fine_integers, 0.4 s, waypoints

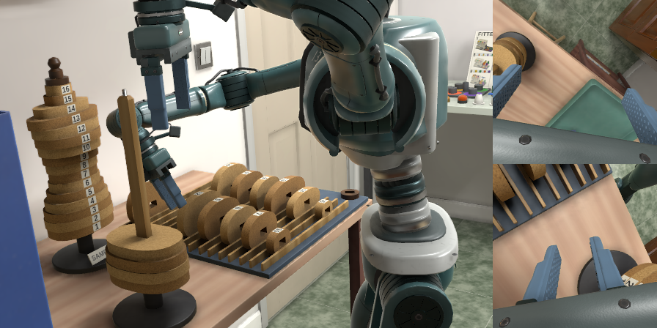R 454 -66 172, -45 1 -89, -67 65 35, 33. L 316 327 468, 0 0 -100, 0 100 0, 110. Base. Camera 64 1143 654, 18 -94 -31, -98 -16 -8
45363,-6596,17150,11287,-24636,-2854,3304,31614,32696,46833,9,-31413,2,11000,0,0,0

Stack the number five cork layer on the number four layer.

41931,-18663,15767,13692,-22791,3075,3304,31600,32674,46847,9,-31415,3,11000,6,3,-2
